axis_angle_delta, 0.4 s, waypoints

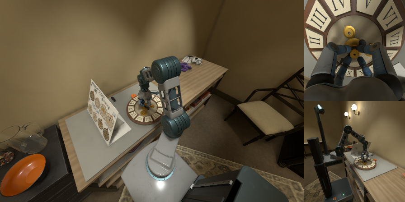R 470 -218 897, 0 0 -100, 2 100 0, 33, tips 0 -26 158, 26 0 157, 0 26 157, -26 0 158. Base. Head -41 48. Camera 0 112 1566, 51 -44 -74, -65 -76 0

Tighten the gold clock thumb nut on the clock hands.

position: 0.0 0.0 -0.1; rotation: -0.01 0.00 1.00 54.3; gripper: 3.3; thumb: 0.0 0.0 0.0; index: 0.0 0.0 0.0; middle: 0.0 0.0 0.0; ring: 0.0 0.0 0.0
base: 0.0 0.0 0.0
